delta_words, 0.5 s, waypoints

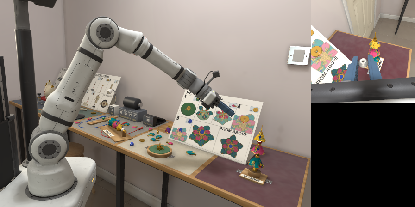R 314 228 865, 82 55 -17, -21 1 -98, 19. Base. Camera 475, 1 23 97, 100 -5 0

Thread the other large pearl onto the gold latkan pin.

R right 56 up 11 near 46 tipnear 1 cw 7 tipright 1 close 4 B501500500
